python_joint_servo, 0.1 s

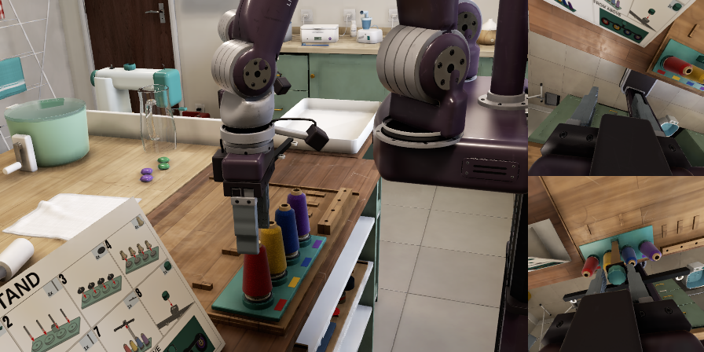R joints -41 31 20 86 0 42 45, 391 94 279, 0 -1 -100, -8 -100 1, 39. L joints 50 1 40 112 1 28 -40, 246 411 281, 0 -1 -100, 18 -98 1, 62. Torso joints 911. Base. Camera -40 1059 650, 35 -86 -38, -93 -36 -4
right.servo_j([-0.709, 0.544, 0.358, 1.507, -0.009, 0.738, 0.792])
right.gripper.move(0.039)
left.servo_j([0.876, 0.022, 0.697, 1.946, 0.009, 0.481, -0.704])
left.gripper.move(0.062)
torso.move(0.911)
base.move(0.000, 0.000, 0.000)

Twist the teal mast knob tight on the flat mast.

right.servo_j([-0.708, 0.565, 0.330, 1.524, -0.009, 0.733, 0.322])
left.servo_j([0.876, 0.007, 0.732, 1.924, 0.009, 0.482, -0.704])
torso.move(0.913)
